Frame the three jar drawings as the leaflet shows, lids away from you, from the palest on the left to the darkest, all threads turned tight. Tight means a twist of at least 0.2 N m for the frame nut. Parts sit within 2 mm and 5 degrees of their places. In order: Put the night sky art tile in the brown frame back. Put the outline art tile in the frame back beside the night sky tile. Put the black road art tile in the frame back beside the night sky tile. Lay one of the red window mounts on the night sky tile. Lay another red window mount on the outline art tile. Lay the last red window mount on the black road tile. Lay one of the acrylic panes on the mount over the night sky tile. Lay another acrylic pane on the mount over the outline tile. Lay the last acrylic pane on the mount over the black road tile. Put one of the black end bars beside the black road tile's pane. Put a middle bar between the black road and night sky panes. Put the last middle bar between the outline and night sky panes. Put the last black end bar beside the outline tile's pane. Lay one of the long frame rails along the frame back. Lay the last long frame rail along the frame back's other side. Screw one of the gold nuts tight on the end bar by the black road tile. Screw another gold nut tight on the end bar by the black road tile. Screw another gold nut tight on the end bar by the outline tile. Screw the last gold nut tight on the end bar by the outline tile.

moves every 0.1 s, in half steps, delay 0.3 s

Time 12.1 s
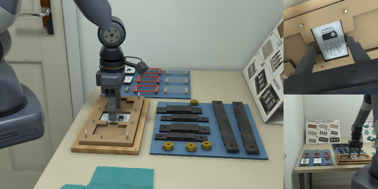C524 R480612478500600500489500401065e439479473

R501496606500502500500
R501500606
R499502606
R499502608
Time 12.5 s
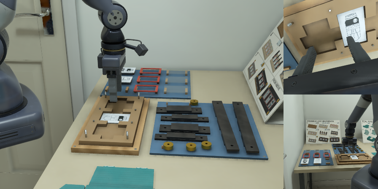C524 R480607493500600500489500401065e436478479

R499500608502502500500
R501500606
R501502606
R499502600
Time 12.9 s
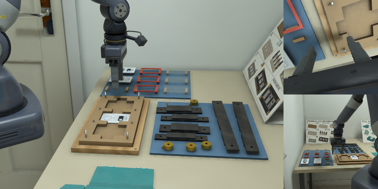C524 R480607516500600499488499401065e438481490

R499504596
R499510580500502500500
R500516561
R501518536
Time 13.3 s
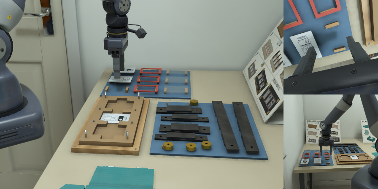C524 R480607541500600500487500401065e439487505

R501516516
R500508502
R500502498502500500500
hold
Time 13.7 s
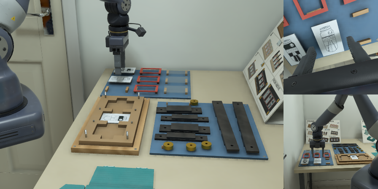C524 R480610553500600499486499401065e441491511

hold
hold
hold
R499498496
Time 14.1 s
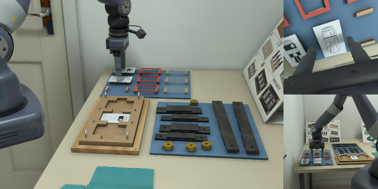C524 R480612553500600500486500401065e441492511

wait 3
R500506498
R500516498
R500526498
R498528498
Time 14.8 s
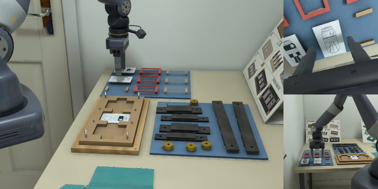C524 R480612553500600500486500401065e441492511

R498520498
R500510498
R500504498
hold
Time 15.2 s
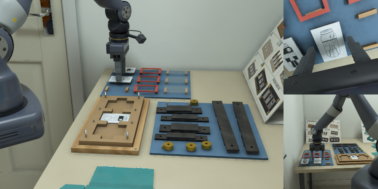C524 R480617553500600500486500401065e443494513

hold
hold
R500498498500500500489
hold
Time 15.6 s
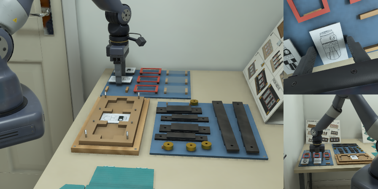C524 R480618553500600500486500401065e444495514

hold
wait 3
R500492498
R500482498
R500464490
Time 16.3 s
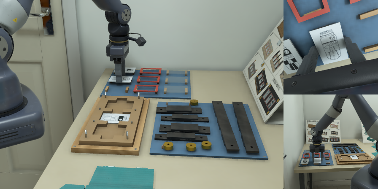C524 R480618553500600500486500401056e444495514

R501446475
R501448451
R501466424500498500500
R503482402
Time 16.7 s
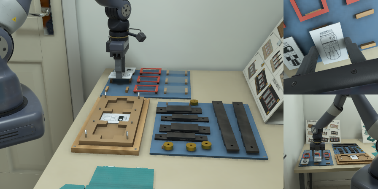C524 R480611551500600500486500401056e441490510

R505492391
R505498389
R503500389500498500500
R503500389
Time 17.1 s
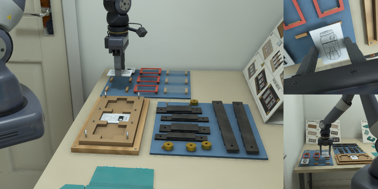C524 R481606535500600500487500401056e439485501

R503500393
R504502405
R503506424
R503510444498498500500
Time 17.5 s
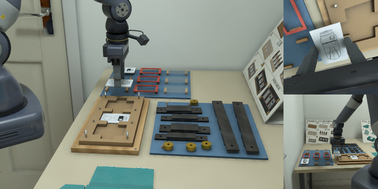C524 R482607511500600501488501401056e438480489

R502512467
R499510486
hold
hold
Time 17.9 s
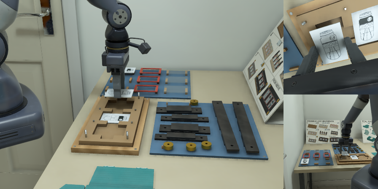C524 R483609496500600500489500401056e439480481

R500500500
hold
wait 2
R500500500
hold
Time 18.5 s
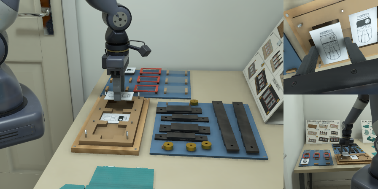C524 R483609495500600500489500401056e440480481

hold
R500512500
R498524500
R498530498
R500528498
R500522498
R500516500
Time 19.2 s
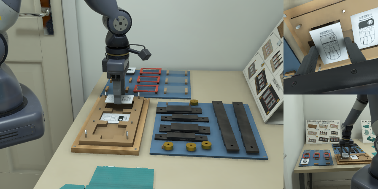C524 R483614495500600500489500401056e444482482

R500510500
R500508500
R498506498
hold
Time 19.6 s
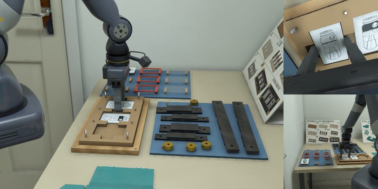C524 R483618495500600500489500401056e447484483

hold
R500500498500500500509
hold
hold
hold
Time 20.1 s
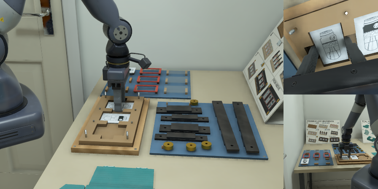C524 R483618495500600500489500401056e448484484

R498492500
R498480500
R499466506
R500450520
